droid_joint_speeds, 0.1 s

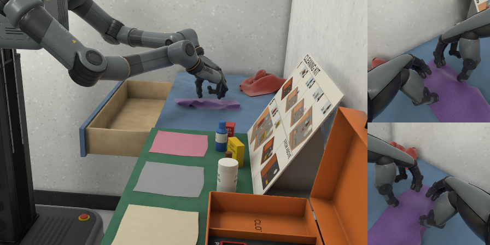R joints 46 17 -54 77 26 -52 60, 659 83 850, -1 32 -95, 98 17 5, 51, tips 17 13 123, 27 81 125, 6 81 124, -13 40 67. L joints 29 41 -35 94 43 -51 38, 655 152 849, 0 -33 -94, -99 13 -5, 51, tips 17 -13 124, 27 -81 124, 6 -81 124, -13 -40 67. Torso joints 653. Base. Camera 684 -1485 1336, -7 93 -36, 100 9 3

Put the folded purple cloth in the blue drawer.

[-0.07, -0.06, -0.03, -0.11, -0.13, 0.14, 0.05, 0.46, 0.000, 0.000, 0.000, 0.000, 0.000, 0.000, 0.000, 0.000, 0.000, 0.000, 0.000, 0.000, -0.02, -0.06, -0.04, -0.10, -0.04, 0.09, -0.03, 0.46, 0.000, 0.000, 0.000, 0.000, 0.000, 0.000, 0.000, 0.000, 0.000, 0.000, 0.000, 0.000, 0.000, 0.000, 0.000, 0.00]
